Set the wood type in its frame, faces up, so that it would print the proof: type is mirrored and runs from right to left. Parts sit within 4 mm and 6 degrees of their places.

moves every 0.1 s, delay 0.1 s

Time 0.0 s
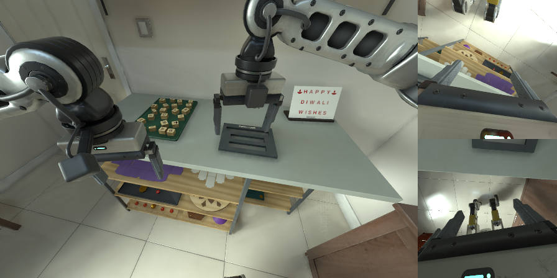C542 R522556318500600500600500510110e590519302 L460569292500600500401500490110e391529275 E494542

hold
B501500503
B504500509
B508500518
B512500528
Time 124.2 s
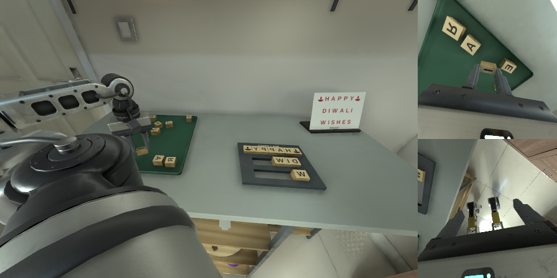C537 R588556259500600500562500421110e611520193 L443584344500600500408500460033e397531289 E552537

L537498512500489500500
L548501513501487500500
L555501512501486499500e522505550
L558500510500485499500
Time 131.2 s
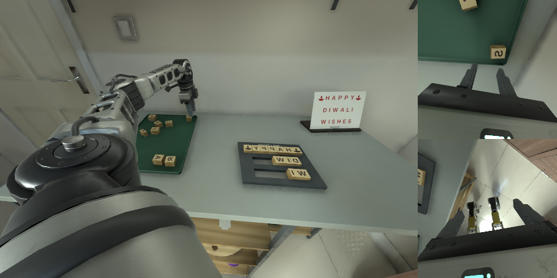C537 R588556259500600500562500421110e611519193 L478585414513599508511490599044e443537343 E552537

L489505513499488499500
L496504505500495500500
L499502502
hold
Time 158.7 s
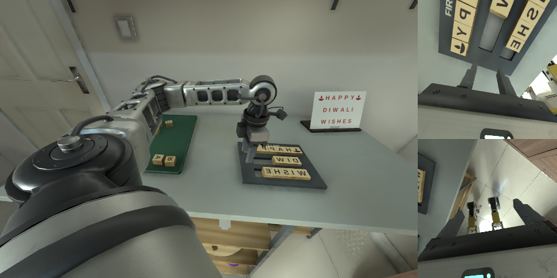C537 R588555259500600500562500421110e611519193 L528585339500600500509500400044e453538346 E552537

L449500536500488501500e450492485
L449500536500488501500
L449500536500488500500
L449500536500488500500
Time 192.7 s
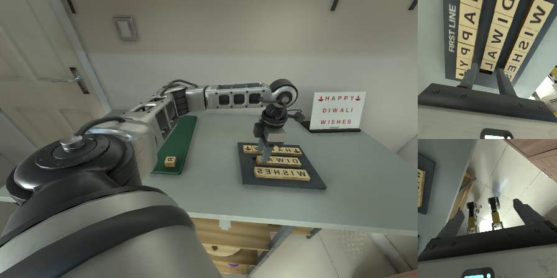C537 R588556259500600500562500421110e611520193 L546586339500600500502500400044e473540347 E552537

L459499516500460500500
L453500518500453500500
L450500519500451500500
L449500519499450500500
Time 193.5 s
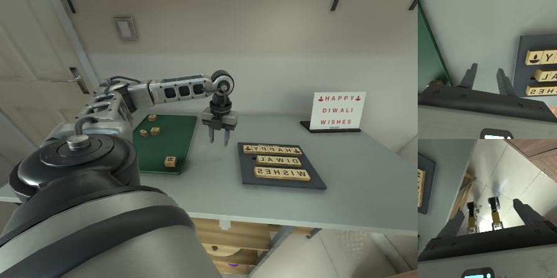C537 R588556259500600500562500421110e611520193 L508585353500600500596500473044e437537340 E552537

L449500519500450500500
L450500519500450500500
L449500519500450500500
L449500520500450501500e475495477
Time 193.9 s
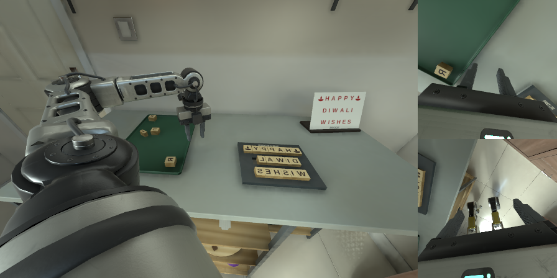C537 R588556259500600500562500421110e611520193 L486585361500600500588500547044e421533330 E552537

L449500520500450501500e480498479
L450500519500450500500e483496480
L449501519500450500500e485495481
L449500519500450501500e489496485
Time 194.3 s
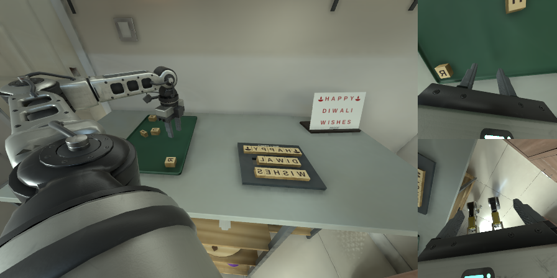C537 R588557259500600500562500421110e611520193 L463586370500600500532500595044e411531320 E552537

L450500519500450501500e493497490
L451501519500451500500e494498491
L451502518501453500500e496498494
L458504516500459501500e499499498
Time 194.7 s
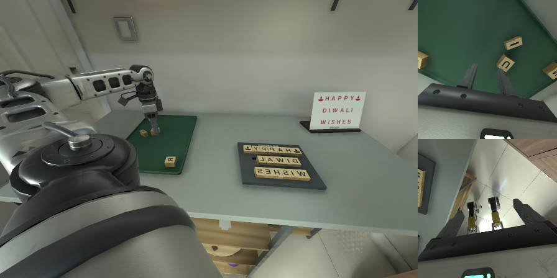C537 R588556259500600500562500421110e611520193 L441586378501600499458501591044e408529314 E552537

L468505512500468501500e500502500
L481505508500480500500e501501502
L490505504500491500500
L497503501500497501500
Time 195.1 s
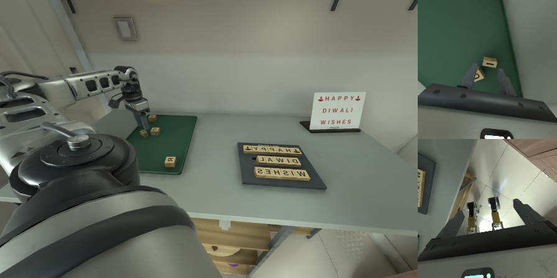C537 R588556259500600500562500421110e611520193 L427588383501600500420501560044e407530314 E552537

hold
hold
L500500500
hold
L500504500
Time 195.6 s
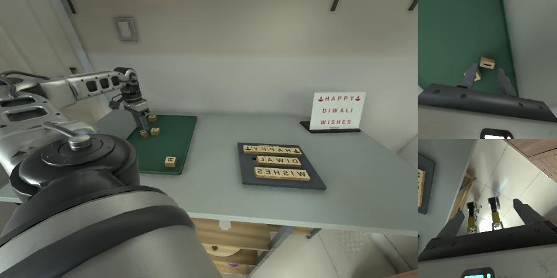C537 R588556259500600500562500421110e611520193 L426588384500600500418500558044e408529314 E552537

L501509500
L501513500
L501514500
L500512500
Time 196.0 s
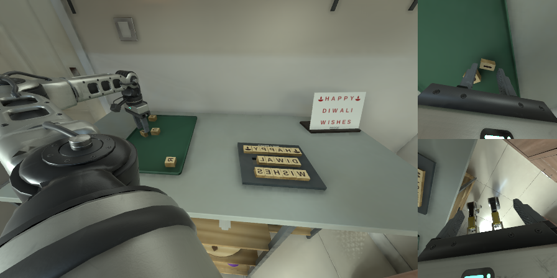C537 R588556259500600500562500421110e611520193 L426593384500600499418500558044e408530315 E552537

L500506500
L500502500501500500476
hold
hold
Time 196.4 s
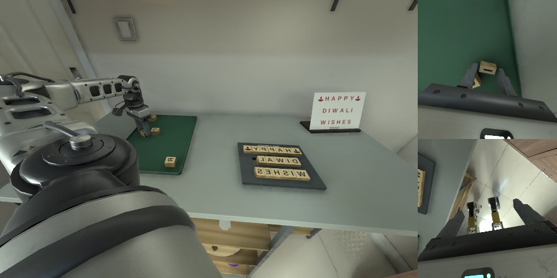C537 R588556259500600500562500421110e611520193 L426595384500600500418500558033e408530315 E552537

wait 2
L500499500
L500497500
L500495500
L500488500
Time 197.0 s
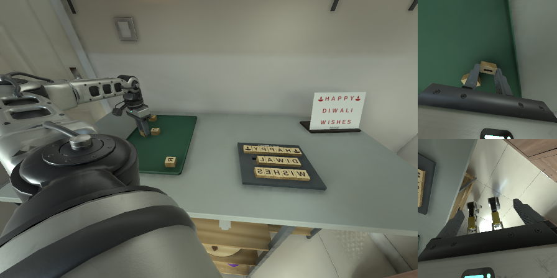C537 R588556259500600500562500421110e611520193 L426595384500600500418500558033e408530315 E552537

L500477500
L502474499499502500500
L506481497499507500500
L515490494500516500500e499502499
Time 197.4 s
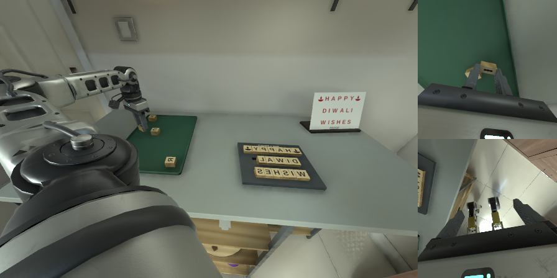C537 R588556259500600500562500421110e611520193 L426586384500600500419500559033e407528314 E552537

L526496490500527500500e499503499
L536499486500536500500e500501500
L542500483500543500500e501502502
L545500482500547499500
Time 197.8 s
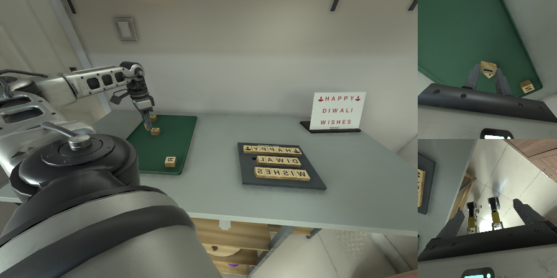C537 R588556259500600500562500421110e611520193 L439584379499600500454499589033e407529314 E552537

L547500482499548499500
L547500482499548500500
L546500482500548500500
L546500482500548499500
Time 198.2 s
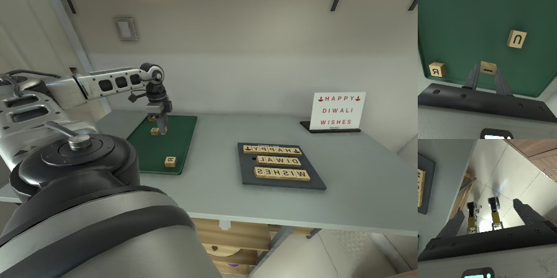C537 R588556259500600500562500421110e611520193 L457584372500600500515500599033e410530317 E552537

L547500482500548500500e515508519
L547500482500549500500e519509521
L546500482499549500500
L546500481499548500500
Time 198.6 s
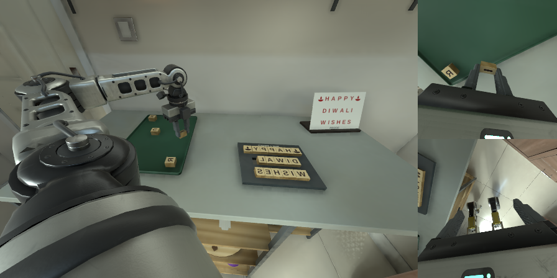C537 R588556259500600500562500421110e611520193 L477583364500600500578500563033e416532325 E552537

L546500482500548500500
L546500482500548499500
L546500482500548499500
L546500481500548500500
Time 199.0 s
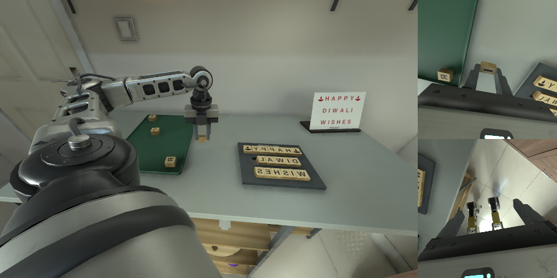C537 R588556259500600500562500421110e611520193 L498583356500600500600500494033e429535336 E552537

L547500482500548500500e541504520
L546500482500548500500e543504516
L546500482500548499500e543506513
L545502482499547500500e545506510
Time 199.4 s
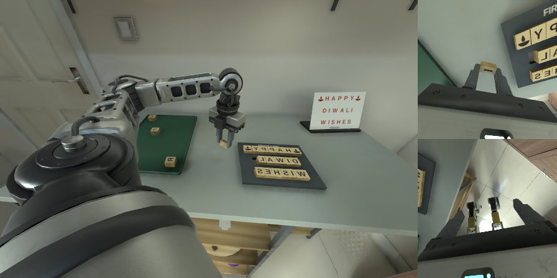C537 R588556259500600500562500421110e611520193 L520584347500600500564500423033e452539345 E552537

L544502483500546500500e546504507
L538504485500540499500e537502504
L529506488500531499500e529504501
L518506493500520500500e518504500
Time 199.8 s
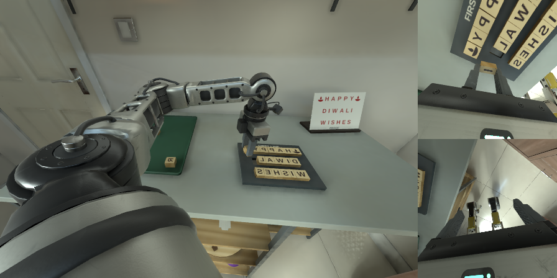C537 R588556259500600500562500421110e611520193 L538585340500600500505500400033e468540347 E552537

L509506497500509500500
L503504499500503499500
hold
hold
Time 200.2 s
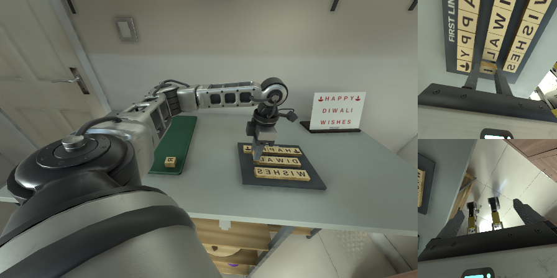C537 R588557259500600500562500421110e611520193 L542587338500600500492500400033e471541347 E552537

hold
L499503500500500501500
L499505499
L501507499
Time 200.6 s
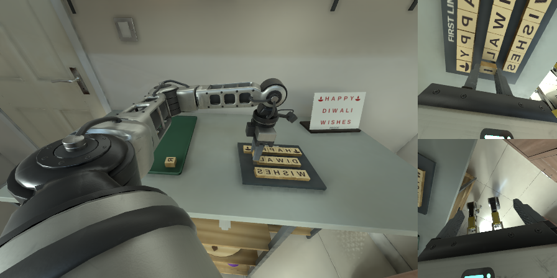C537 R588556259500600500562500421110e611520193 L541588338500600500492500400033e471542347 E552537

L502509500
L502510500
L501509500
L500508500
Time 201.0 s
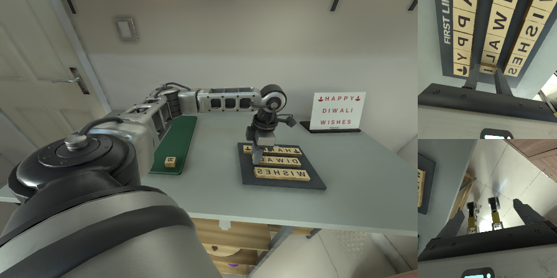C537 R588556259500600500562500421110e611520193 L542592338500600500492500400033e471543347 E552537

L499507500
L500505500
L500503500
hold
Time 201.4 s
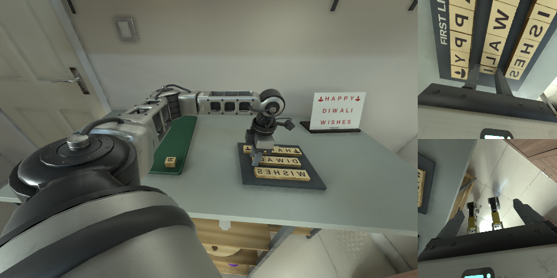C537 R588557259500600500562500421110e611520193 L542594338500600500492500400033e471544347 E552537

hold
L500501500500500500511
hold
hold
hold
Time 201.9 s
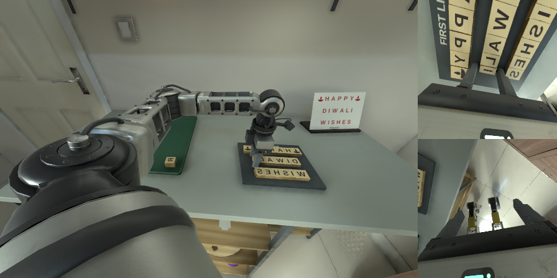C537 R588557259500600500562500421110e611520193 L542594338500600500492500400044e471544347 E552537

L500497500
L500492500
L500484500
L501476500
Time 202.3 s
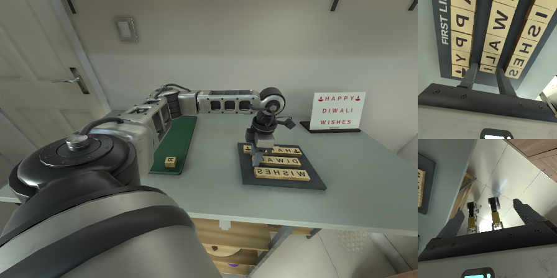C537 R588557259500600500562500421110e611520193 L542591338500600500492500400044e471543347 E552537

L504469499500500500540
L509464498500500500540
L514461497500500500540
Re500500499 L521460495500500500511e525476498
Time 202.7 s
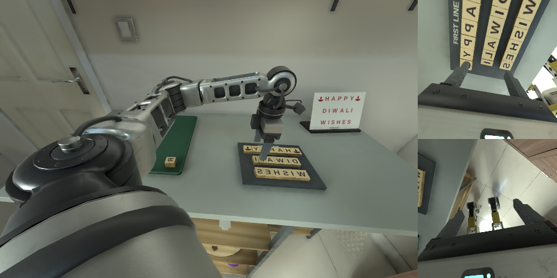C537 R588556259500600500562500421110e611520193 L545578338500600500492500400084e474539347 E552537

L525462494e528467495
L526465494e526467493
L523471495e521471492
L518479497e517476492
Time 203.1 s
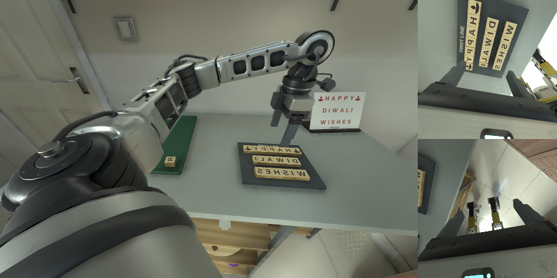C537 R588556259500600500562500421110e611520193 L556561335500600500492500400090e487524345 E552537

L512487498e513487494
L506494499
L502499500
hold
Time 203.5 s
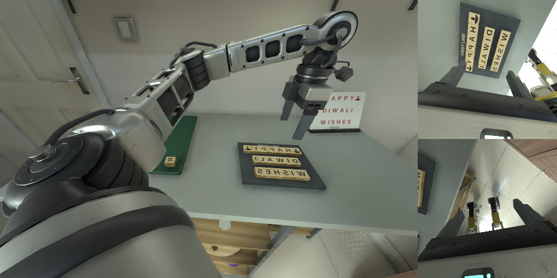C537 R588556259500600500562500421110e611520193 L560557335500600500492500400090e491520343 E552537

hold
hold
hold
hold
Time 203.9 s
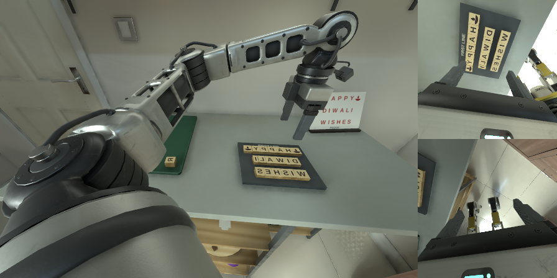C537 R588556259500600500562500421110e611520193 L560557335500600500492500400090e491520343 E552537

hold
hold
hold
hold
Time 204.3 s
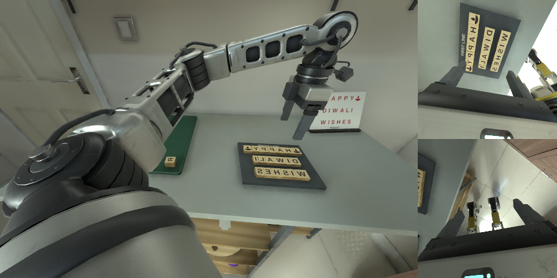C537 R588556259500600500562500421110e611520193 L560557335500600500492500400090e491520343 E552537

done
